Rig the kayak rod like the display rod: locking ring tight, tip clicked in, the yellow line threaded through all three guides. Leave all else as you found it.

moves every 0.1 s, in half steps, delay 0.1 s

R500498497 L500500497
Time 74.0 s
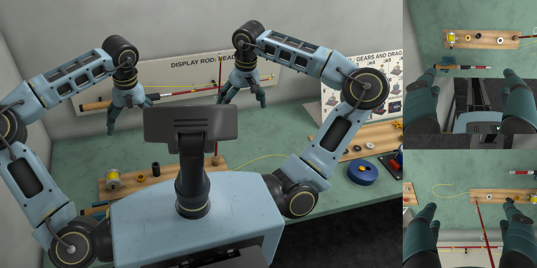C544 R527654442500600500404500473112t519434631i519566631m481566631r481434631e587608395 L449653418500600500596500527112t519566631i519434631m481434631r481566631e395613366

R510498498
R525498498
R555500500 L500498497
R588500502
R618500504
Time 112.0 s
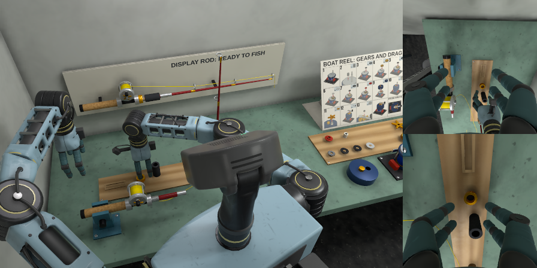C544 R445729440500600500474500596052t518466631i519534631m481533631r481467631e518667418 L403684409500600500473500596075t518546631i519455631m481454631r481546631e410631333

R504528498t500503499i500495499m500495499r500505499
R503548500t500510498i500485497m500485497r500515497
R504558501t500504499i500494499m500494499r500506499
R503554500t500500501i500501501m500502501r500498501
R504540498
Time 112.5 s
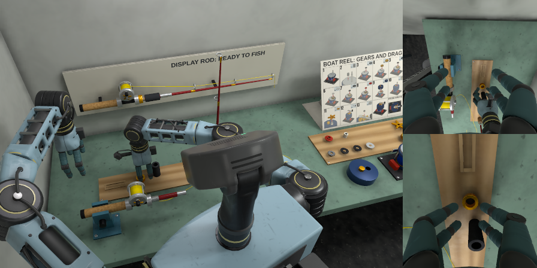C544 R445738440500600499474501596038t519472630i519526630m481525630r481475630e517672417 L403684409499600500473500596075t518546631i519455631m481454631r481546631e410631333

R503522497502500501500i500505501r500494501
hold
hold
hold
Rt500506500i500494500m500494500r500506500
Rt500512500i500488500m500488500r500512500
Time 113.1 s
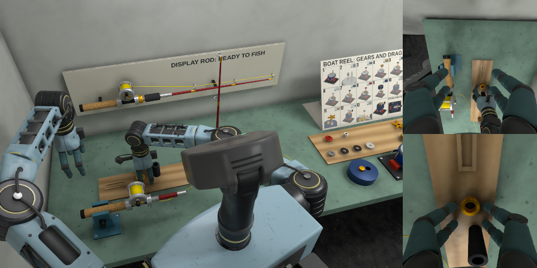C544 R445741440500600500474500596045t518470631i519531631m481530631r481469631e517673416 L403684409499600500473500596075t518546631i519455631m481454631r481546631e410631333

Rt500512500i500488500m500488500r500512500
Rt500502499i500498499m500497499r500503499
Rt500505498i500492497m500492497r500507497
Rt500510496i500484494m500487495r500513495
Rt500513496i500479493m500482493r500518494
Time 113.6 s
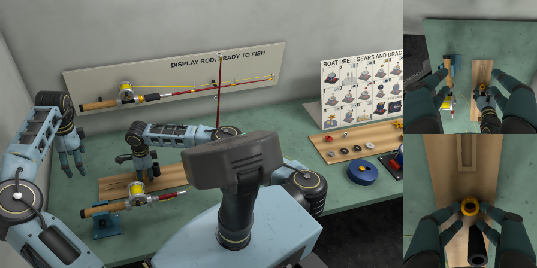C544 R445741440500600500474500597028t518478631i519523631m481519630r481480630e517673416 L403684409499600500473500596075t518546631i519455631m481454631r481546631e410631333

Rm500486495r500514495
Rt500513496i500479493m500491497r500509497
Rm500496499
Ri500480493r500504499
hold
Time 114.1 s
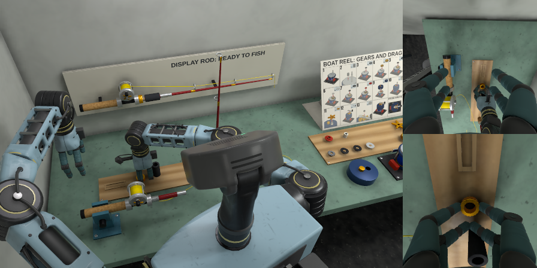C544 R445741440500600500474500596026t518479630i519522631m481506626r481493626e517673416 L403684409499600500473500596075t518546631i519455631m481454631r481546631e410631333

R504496498
R504484498
R505466497
R505436494
R509410489500500503500e520454523
R528400480496500510500
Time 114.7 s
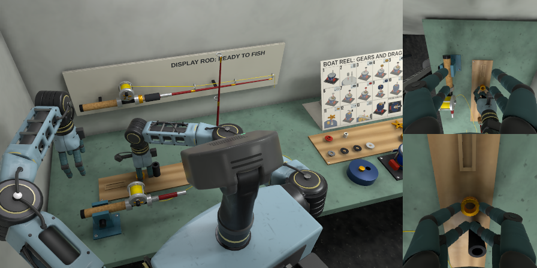C544 R445734440500600500474500596026t518479630i519522631m481506626r481493627e519669419 L403684409500600500473500596075t518546631i519455631m481454631r481546631e410631333

R556404466494500519500
R591422450490500533500
R623438437486500546500
R641452429483500557500
R644464426482500561500e739526508
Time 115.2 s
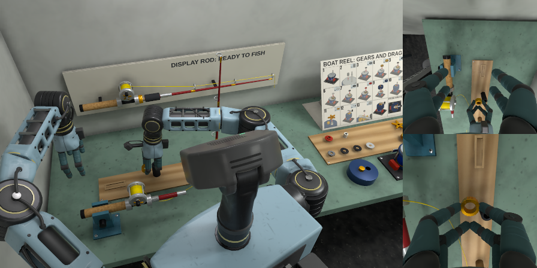C544 R459718432479598496474499597026t518479630i519522631m481506626r481493627e552666432 L403684409500600500473500596075t518546631i519455631m481454631r481546631e410631333

R631482434479500564500e731524475
R614500445478498565500
R597516455478498568500
R587526464478498571500
R579530470479500570500
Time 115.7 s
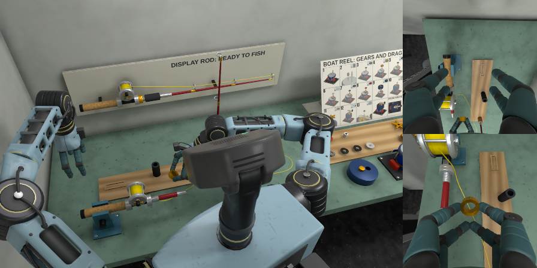C544 R482715420438577483473500596026t518479630i519522631m481506626r481493627e596670422 L404684409500600500473500596075t518546631i519455631m481454631r481546631e410631333

R573532476481500568500
R557526486485504554500
R538520496491504537500
R520514499496504523500
R511512496497502516500
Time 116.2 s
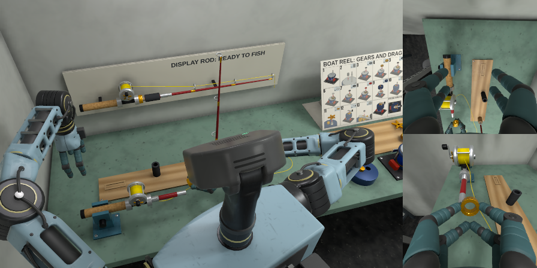C544 R493720416414545476473500596026t518479630i519522631m481506626r481493627e610669411 L404684409499600500473500596075t518546631i519455631m481454631r481546631e410631333

R508508494498502514500
R509508492497500513500
R508506491495500515500
R508506491495500515500
R502506489497498516500e501524493
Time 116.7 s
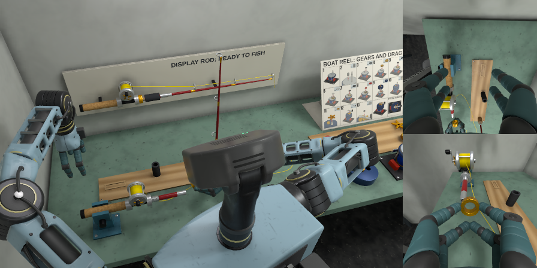C544 R495722415410535476474500597026t518479630i519522631m481506626r481493627e611669409 L404684409499600500473500596075t518546631i519455631m481454631r481546631e410631333

R504506490498498514500e509538481
R502510489496500520500e512562468
R497520485491502535500e506602450
R491528479488502545500e495632432
R487526481488502545500e486630430
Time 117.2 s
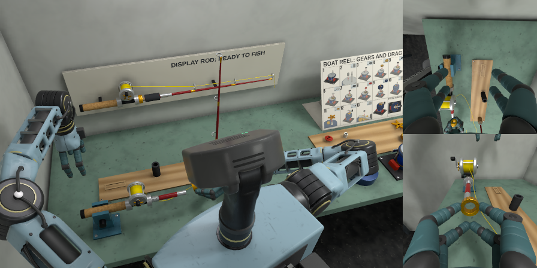C544 R494724413406519473473500596026t518479630i519522631m481506626r481493627e612684403 L404684409499600500473500596075t518546631i519455631m481454631r481546631e410631333

R488522484491502532500e483602440
R492512488494502519500e486560464
hold
hold
hold
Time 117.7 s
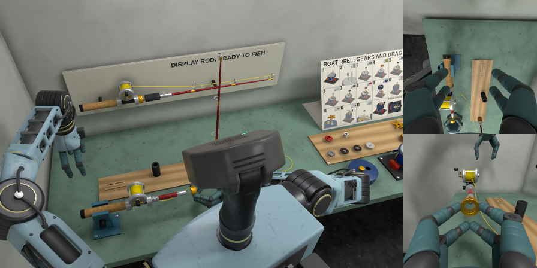C544 R493727410403500474474500597026t518479630i519522631m481506626r481493627e610697395 L404684409499600500473500596075t518546631i519455631m481454631r481546631e410631333

hold
hold
hold
R497500497
hold
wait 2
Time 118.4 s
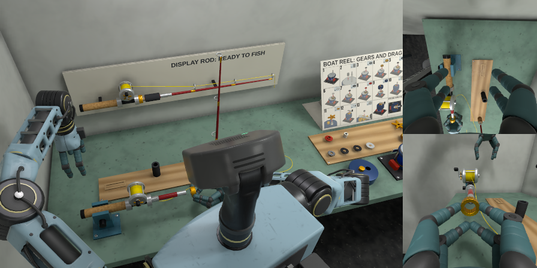C544 R492727410403500474474500597026t518479630i519522631m481506626r481493627e610697395 L404684409499600500473500596075t518546631i519455631m481454631r481546631e410631333

R494498498
R487496497e490514496
R476496495e482526493
R465496491e478534489
R458498487e471540491
R452498485e467544490
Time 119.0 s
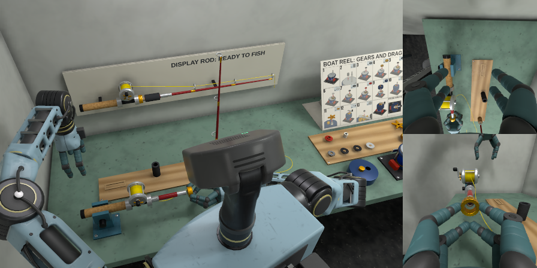C544 R488726410403500474474500597026t518479630i519522631m481506626r481493627e607702394 L404684409499600500473500596075t518546631i519455631m481454631r481546631e410631333

R442500481e458546493
R435498481
R438498483
R448498484
R468498488
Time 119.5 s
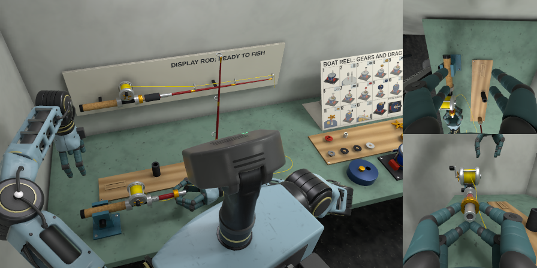C544 R476726406403500474474500597026t518479630i519522631m481506626r481493627e598710394 L404684409499600500473500596075t518546631i519455631m481454631r481546631e410631333

hold
hold
hold
hold
Rt500507498i500489497m500498499r500502499
Rt500501500i500501500m500500501r500499500
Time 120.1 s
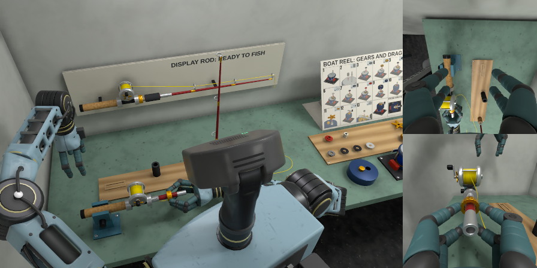C544 R473726405403500474474500597026t518479630i519522631m481506626r481493627e597711394 L404684409499600500473500596075t518546631i519455631m481454631r481546631e410631333

Rt500498500i500502500m500502500r500498500
Rt500496500i500504500m500504500r500496500
Rt500492500i500506500m500514502r500487502
Rt500492500i500507500m500516503r500484503
Rt500496500i500502500m500516503r500485503
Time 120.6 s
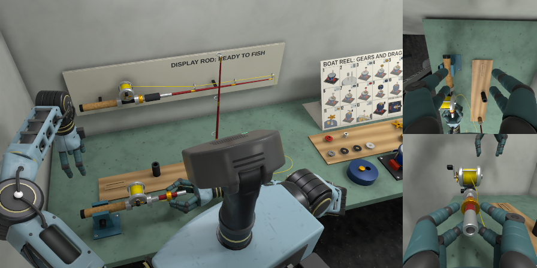C544 R473726405403500474474500597040t518472631i519528631m481516628r481484628e597711394 L404684409499600500473500596075t518546631i519455631m481454631r481546631e410631333

Rm500511502r500489502
R501498498502500494500m500507502r500494502
R501498498505500485500r500496501
R503494497508500470500
R503492497514498454500
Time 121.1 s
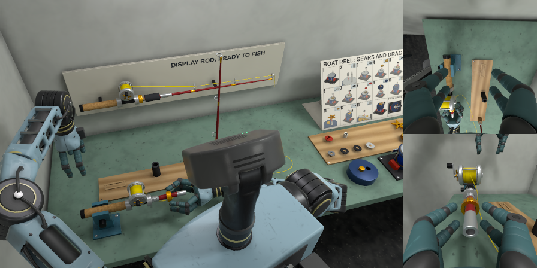C544 R473726405404508474474500597041t518471631i519528631m481528631r481473631e598707398 L404684409499600500473500596075t518546631i519455631m481454631r481546631e410631333

R507490498516498442500
R511490502518500436500e488368609
R512488505518502433500
R509488508519504432500
R506490508518504436500
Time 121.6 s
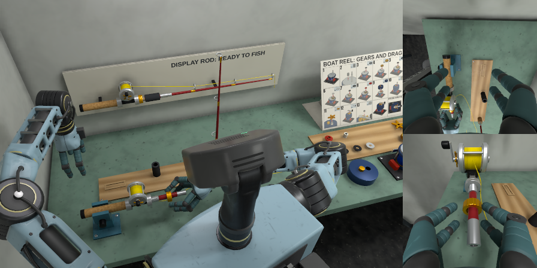C544 R475725405417550475472500596041t518471631i519528631m481528631r481472631e596685418 L404684410499600500473500596075t518546631i519455631m481454631r481546631e410631333

R503492508516506448500
R502494507510504464500
R502494501507502480500
hold
hold
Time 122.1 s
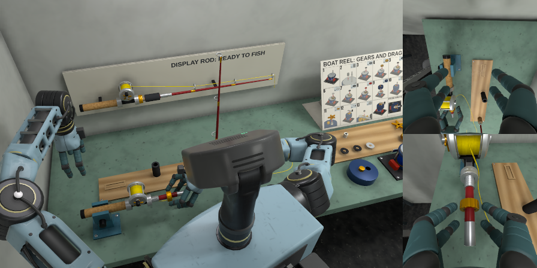C544 R475725406432571482474500597041t518471631i519528631m481528631r481472631e589684422 L403684410499600500473500596075t518546631i519455631m481454631r481546631e410631333

hold
hold
hold
hold
hold
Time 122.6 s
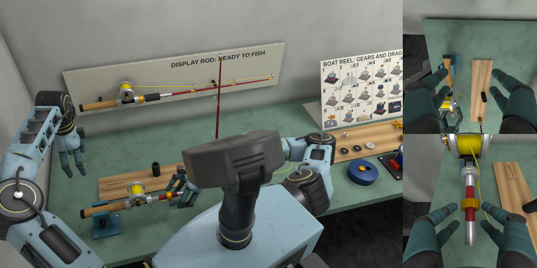C544 R475725406432571482474500597041t518471631i519528631m481528631r481472631e589684422 L404684409499600500473500596075t518546631i519455631m481454631r481546631e410631333

R501500498
hold
hold
hold
hold
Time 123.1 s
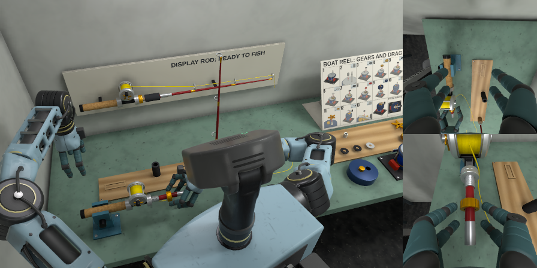C544 R475725406432571482474500597041t518471631i519528631m481528631r481472631e589684422 L404684409499600500473500596075t518546631i519455631m481454631r481546631e410631333

hold
Rt500503500i500497500m500496500r500503500
Rt500511500i500489500m500489500r500511500
Rt500511500i500489500
Rt500502500i500496499m500496499r500503500
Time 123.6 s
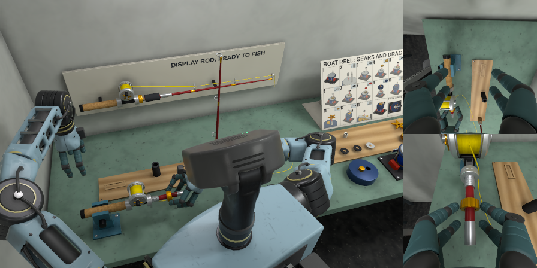C544 R475725406432571482474500597029t518478631i519523631m481521631r481479631e589684422 L404684409499600500473500596075t518546631i519455631m481454631r481546631e410631333

Rt500504499i500490497m500492497r500508498
Rt500509496i500482493m500486494r500513494
Rt500512496i500481493m500484494r500516494
Rt500514495i500480493m500486494r500514494
Rm500492497r500508497
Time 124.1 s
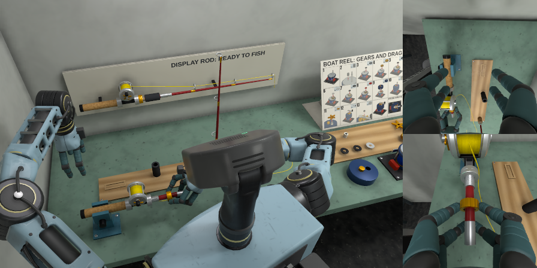C544 R475725406432571482474500597026t518478630i519521631m481506626r481493626e589684422 L404684409499600500473500596075t518546631i519455631m481454631r481546631e410631333

hold
Rr500504499
R497498497
R493498496
R485496493
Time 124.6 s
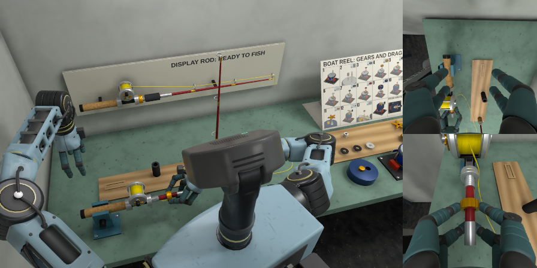C544 R475725406432571482474500597026t519479630i519521631m481506626r481493627e589684422 L404684409499600500473500596075t518546631i519455631m481454631r481546631e410631333

R478496492
R469496489
R465498488
R465498488
R468498488
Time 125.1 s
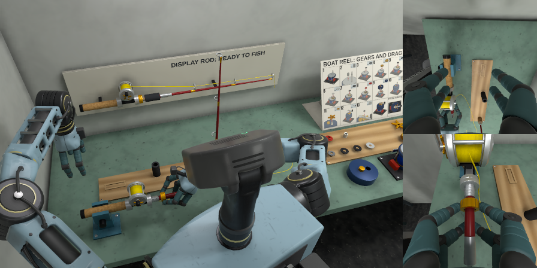C544 R469725405432571482474500597026t519479630i519521631m481506626r481493627e582687424 L404684409499600500473500596075t518546631i519455631m481454631r481546631e410631333

R472498489499500502500
R477498490
R481498491
R487498494
hold
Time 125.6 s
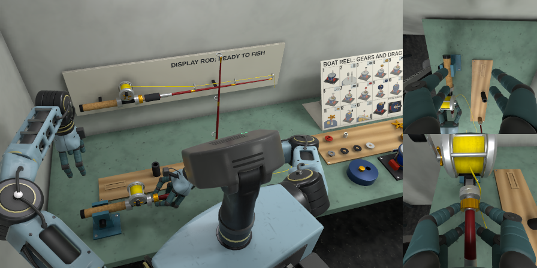C544 R465724403432571481474500597026t518479630i519522631m481506626r481493627e578689425 L404684410499600500473500596075t518546631i519455631m481454631r481546631e410631333

hold
hold
R497500497
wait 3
Rt500511497m500496498
Rt500505499i500490497m500498499r500502499
Rt500499500i500501500m500501500r500499500
Rt500498500i500503500m500502500r500498500
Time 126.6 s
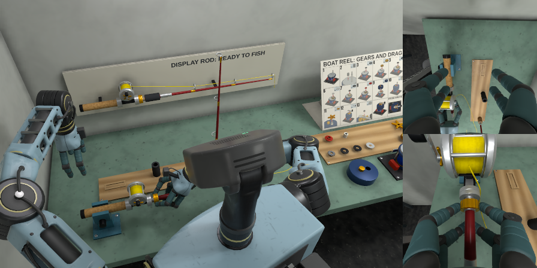C544 R465724403431570481474500597028t518478630i519522631m481506626r481493627e578689424 L404684410499600500473500596075t518546631i519455631m481454631r481546631e410631333

Rt500496500i500504500m500504500r500496500
Rt500488500i500511500m500518503r500482503
R503498497t500484501i500513500m500524504r500477504
Rt500491501i500510500m500523504r500478504
Ri500505500m500515502r500485502
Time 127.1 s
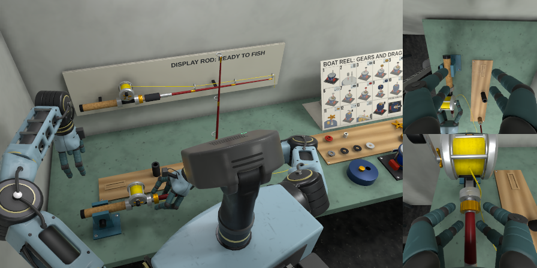C544 R464724403432570481474500597054t518464631i519534631m481526630r481473630e577689425 L403684409499600500473500596075t518546631i519455631m481454631r481546631e410631333

Rm500508501
Rm500505501
Rr500498500
Rm500502500r500498500
R506494500
R510486501
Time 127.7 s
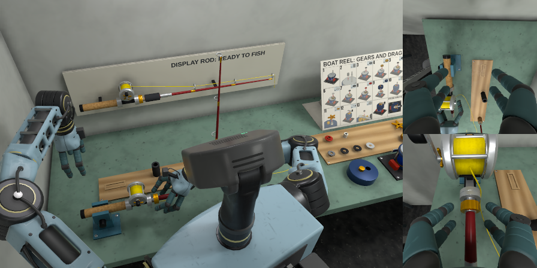C544 R464724403432571481474500597054t518465631i519535631m481535631r481465631e578689425 L403684409499600500473500596075t518546631i519455631m481454631r481546631e410631333

R521472503503496500500
R537456503507490498500
R544448498515474495500
R542448491526458491500
R537452482535440488500
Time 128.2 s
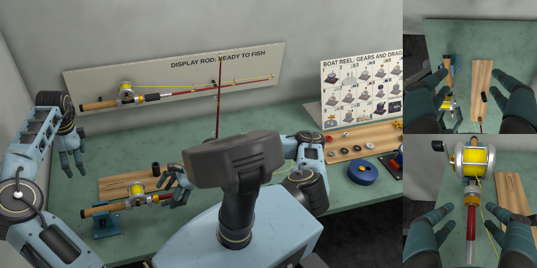C544 R471717403435573479463494593054t518465631i519535631m481536631r481465631e582683425 L404684409499600500473500596075t518546631i519455631m481454631r481546631e410631333

R531454477540430487500
R529456472544424485500
R525458471547422485500
R519462472547420485500
R511468475546420484500
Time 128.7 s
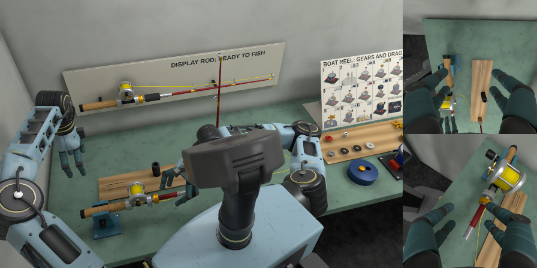C544 R477708399455586476422475558054t518465631i519535631m481536631r481465631e575677429 L404684409499600500473500596075t518546631i519455631m481454631r481546631e410631333

R503474479546420484500
R496478483546422484500e417460516
R493482483547424485500
R492484485544428485500
R493486486539438489500
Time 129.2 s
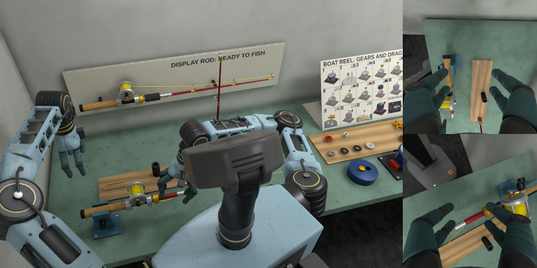C544 R477704396475596487403475500054t518465631i519535631m481536631r481465631e559670432 L403684409499600500473500596075t518546631i519455631m481454631r481546631e410631333

R496490489529452491500
R498494493518468494500
R501496496
hold
hold
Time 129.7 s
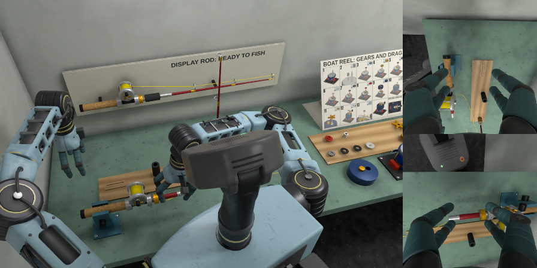C544 R476703394482598495405481474054t518465631i519535631m481536631r481465631e552667432 L403684409499600500473500596075t518546631i519455631m481454631r481546631e410631333

hold
hold
hold
R503500500
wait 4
Rt500509503i500498503m500498503r500502503
Rt500530504i500488507m500488507r500512507
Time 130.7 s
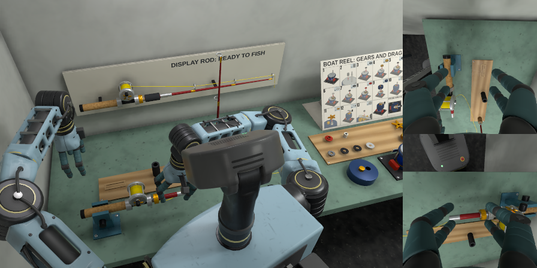C544 R477703395482598495405481474053t518466632i519535631m481535631r481465631e552667432 L403684409499600500473500596075t518546631i519455631m481454631r481546631e410631333

Rt500550498i500482508m500481508r500519508
Rt500561484i500477506m500477506r500523506
hold
Rt501527485
Rt501518488i500485499
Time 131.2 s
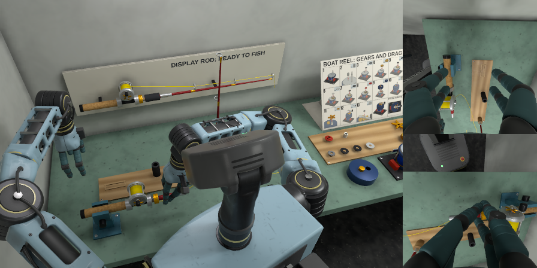C544 R476703395482598495405481474000t518519630i519529641m481513640r481487640e552667432 L403684409499600500473500596075t518546631i519455631m481454631r481546631e410631333

Rt500514489i500484499m500497500
R500502497t500511490i500484499
R491510492i500485499r500501500
R479524484t500513488i500484499
R463546476i500487499
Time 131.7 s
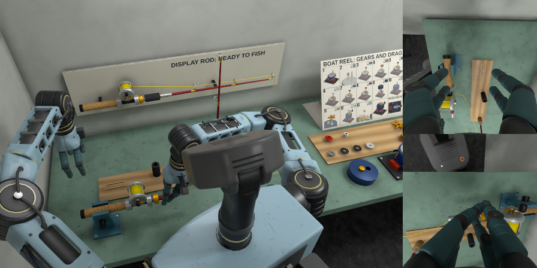C544 R475705394482598495405481474000t518518629i519529641m481510640r481489640e551667432 L404684409499600500473500596075t518546631i519455631m481454631r481546631e410631333

R455568472t500514488
R463590479t500515486
R475604489502500501500
R489612498t500514487i500485499
R497610503t500513487i500480499
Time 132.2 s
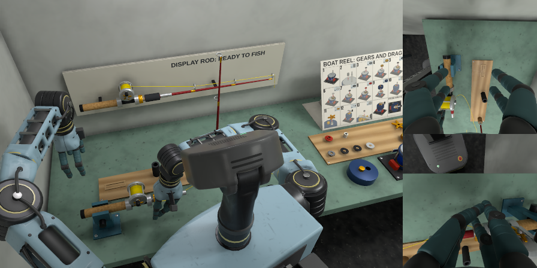C544 R468722390482598495405482474000t518519627i519529641m481510640r481490640e545675430 L403684409499600500473500596075t518546631i519455631m481454631r481546631e410631333

R502594504i500482499
R500570506t500513487i500483499
R498540514t500513487
R496512520t500514486i500488499
R496468517t500514486i500486499e500480506
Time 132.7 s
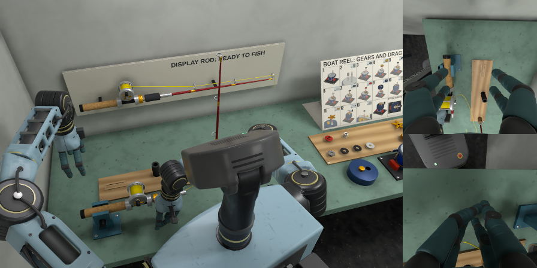C544 R467736393482598495405481474000t518516627i519527641m481510640r481490640e546681428 L403684409499600500473500596075t518546631i519455631m481454631r481546631e410631333

R494430510t500514486i500491499e491462508
R492402506t500513487i500487499
R493400505i500493500
R497428495t500512489i500494500m500501500
R503466487i500495500
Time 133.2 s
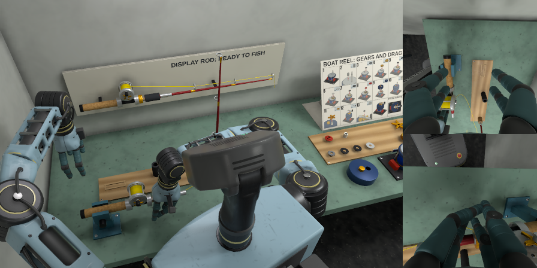C544 R466721393481598495405481474000t518517625i519529641m481509639r481490640e545674430 L403684409499600500473500596075t518546631i519455631m481454631r481546631e410631333

R507520485i500491500
R509562487t501512491
R511592491
R508594497
R503568508t500511491i500491499
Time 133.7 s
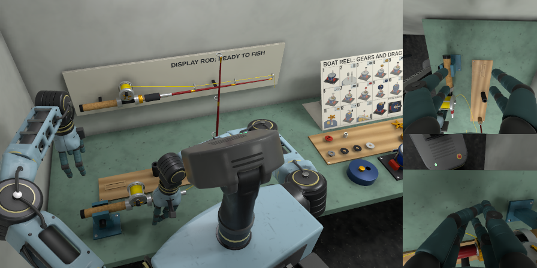C544 R467732391482598495405481474000t518517625i519529641m481511640r481490640e545679429 L403684409499600500473500596075t518546631i519455631m481454631r481546631e410631333

R498528517i500491499
R496474517t500511491i500491499
R495432512t500511492i500491498e495464509
R493402508
R495400506i500490498
